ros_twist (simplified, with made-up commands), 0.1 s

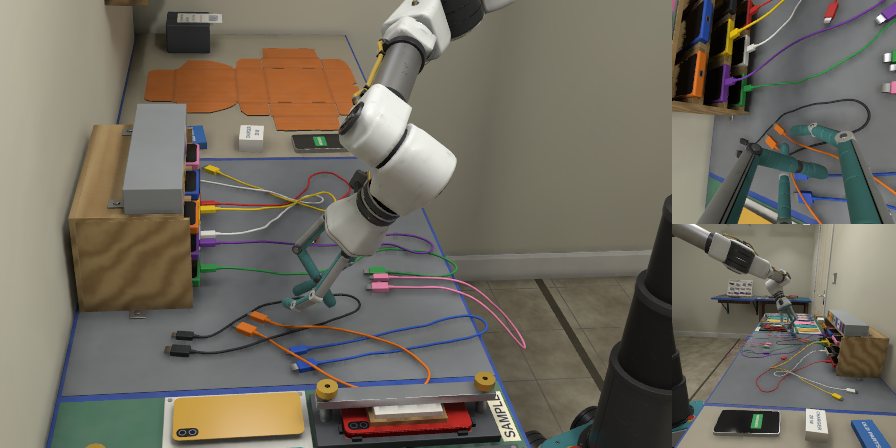R 684 -136 907, 34 -47 -82, -48 66 -58, 46, tips 0 53 155, 15 9 199, -15 9 199. Base. Camera 1139 751 1596, -44 -74 -50, -87 48 5

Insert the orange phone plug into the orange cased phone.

twist: {linear: {x: -0.001, y: -0.005, z: -0.001}, angular: {x: -0.02, y: 0.02, z: -0.03}}
gripper: {position: 0.046}
thumb: {thumb_x: 0.000, thumb_y: 0.000, thumb_z: 0.000}
index: {index_x: 0.000, index_y: 0.000, index_z: 0.000}
middle: {middle_x: 0.000, middle_y: 0.000, middle_z: 0.000}
cmd_vel: {linear: {x: 0.000, y: 0.000}, angular: {z: 0.00}}
